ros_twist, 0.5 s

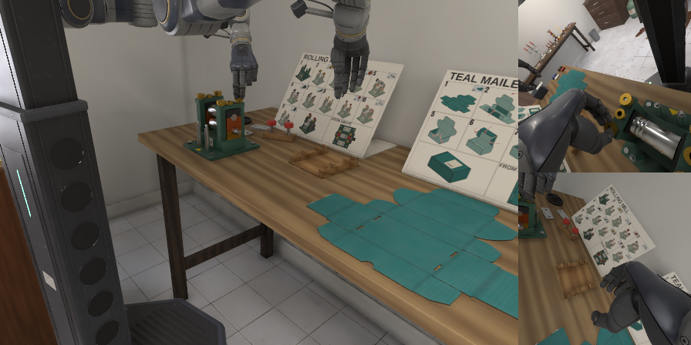R 374 -373 246, 0 0 -100, 94 35 0, 44, tips 15 17 124, 22 76 126, 4 76 126, -13 76 121, -27 78 109. L 440 -24 181, -1 0 -100, 72 69 -1, 10, tips 14 -35 123, 23 -58 125, 6 -61 124, -10 -42 56, -22 -42 51. Base. Camera -405 -717 411, 74 54 -41, 59 -81 0

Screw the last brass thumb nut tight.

right_twist: {linear: {x: 0.000, y: -0.001, z: 0.000}, angular: {x: 0.00, y: 0.00, z: 0.00}}
right_gripper: {position: 0.044}
right_thumb: {thumb_x: 0.000, thumb_y: 0.000, thumb_z: 0.000}
right_index: {index_x: 0.000, index_y: 0.000, index_z: 0.000}
right_middle: {middle_x: 0.000, middle_y: 0.000, middle_z: 0.000}
right_ring: {ring_x: 0.000, ring_y: 0.000, ring_z: 0.000}
right_little: {little_x: 0.000, little_y: 0.000, little_z: 0.000}
left_twist: {linear: {x: 0.001, y: 0.000, z: 0.001}, angular: {x: -0.02, y: 0.00, z: -1.54}}
left_gripper: {position: 0.000}
left_thumb: {thumb_x: 0.001, thumb_y: -0.005, thumb_z: 0.000}
left_index: {index_x: 0.001, index_y: 0.003, index_z: -0.001}
left_middle: {middle_x: 0.000, middle_y: 0.005, middle_z: 0.000}
left_ring: {ring_x: 0.000, ring_y: 0.001, ring_z: 0.002}
left_little: {little_x: 0.001, little_y: 0.002, little_z: 0.002}
cmd_vel: {linear: {x: 0.000, y: 0.000}, angular: {z: 0.000}}
